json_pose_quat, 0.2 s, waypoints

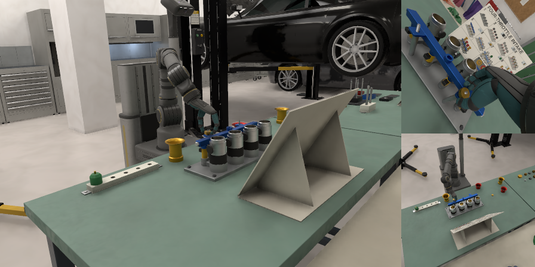R 451 -149 123, 0 0 -100, 98 21 0, 31, tips 13 17 104, 18 61 105, 3 61 105. Base. Camera 1188 -921 419, -68 68 -28, 71 70 -4
{"arm": {"position": [0.451, -0.149, 0.123], "rotation": [0.000, 0.627, 0.779, -0.001], "gripper": 0.031, "thumb": [0.013, 0.017, 0.104], "index": [0.018, 0.061, 0.105], "middle": [0.003, 0.061, 0.105]}, "base": [0.000, 0.000, 0.000]}

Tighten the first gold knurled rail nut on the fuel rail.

{"arm": {"position": [0.451, -0.150, 0.122], "rotation": [0.001, 0.628, 0.778, -0.001], "gripper": 0.028, "thumb": [0.013, 0.020, 0.104], "index": [0.018, 0.058, 0.105], "middle": [0.003, 0.058, 0.105]}}
